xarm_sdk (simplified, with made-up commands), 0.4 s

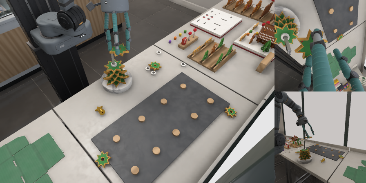R 545 65 261, 30 -28 -91, 92 32 21, 69. Base. Camera 1048 -294 725, -48 42 -77, 69 72 -3
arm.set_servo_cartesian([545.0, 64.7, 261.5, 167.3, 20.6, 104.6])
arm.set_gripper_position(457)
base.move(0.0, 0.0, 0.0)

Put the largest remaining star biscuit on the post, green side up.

arm.set_servo_cartesian([501.3, 65.4, 257.0, 167.1, 20.7, 104.6])
arm.set_gripper_position(434)
base.move(0.0, 0.1, 0.0)
